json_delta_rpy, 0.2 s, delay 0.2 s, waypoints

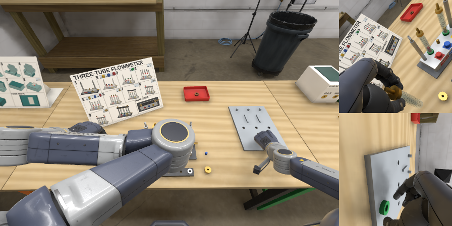R 492 -473 39, 30 -64 -71, 91 42 0, 23, tips 16 20 124, 15 73 125, 6 44 74, -10 40 66, -22 39 59. L 369 235 234, 3 -1 -100, -94 34 -4, 12, tips 15 -31 124, 23 -59 125, 6 -58 125, -10 -43 56, -22 -42 51. Base. Head 0 49. Camera 111 -2 699, 66 0 -75, 0 -100 0

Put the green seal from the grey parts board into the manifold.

{"right": {"position": {"x": 2.5, "y": -3.6, "z": -14.8}, "rotation": {"roll": -0.1, "pitch": -0.1, "yaw": 0.0}, "thumb": {"thumb_x": -0.1, "thumb_y": 0.1, "thumb_z": 0.0}, "index": {"index_x": -0.2, "index_y": -0.2, "index_z": -0.1}, "middle": {"middle_x": -0.4, "middle_y": 0.2, "middle_z": -1.5}, "ring": {"ring_x": 0.0, "ring_y": -0.2, "ring_z": -0.4}, "little": {"little_x": 0.2, "little_y": 0.1, "little_z": 0.0}}, "left": {"position": {"x": -0.3, "y": -0.8, "z": 1.1}, "rotation": {"roll": 0.1, "pitch": 0.2, "yaw": 0.4}, "grip": 0.00, "thumb": {"thumb_x": 0.0, "thumb_y": -21.0, "thumb_z": -7.0}, "index": {"index_x": -1.0, "index_y": 9.8, "index_z": -3.2}, "middle": {"middle_x": -0.2, "middle_y": 10.1, "middle_z": -5.0}, "ring": {"ring_x": 0.7, "ring_y": 0.5, "ring_z": 0.3}, "little": {"little_x": 0.5, "little_y": 0.0, "little_z": 0.1}}, "base": {"forward": 0.4, "left": 0.1, "turn_left": 0.0}}
